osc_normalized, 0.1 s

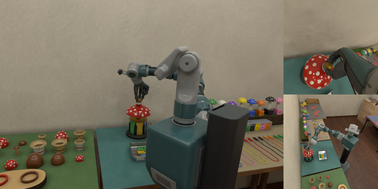R 591 -320 242, 0 1 -100, 26 -97 -1, 22, tips 16 27 125, 24 63 125, 6 64 125, -10 42 56, -22 42 51. Base. Camera -314 581 653, 67 -68 -29, -70 -71 5

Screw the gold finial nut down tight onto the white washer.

[0.002, -0.002, -0.001, 0.006, 0.003, -0.261, 0.85, 0.000, 0.000, 0.000, 0.000, 0.000, 0.000, 0.000, 0.000, 0.000, 0.000, 0.000, 0.000, 0.000, 0.000, 0.000, 0.000, 0.000, 0.000]
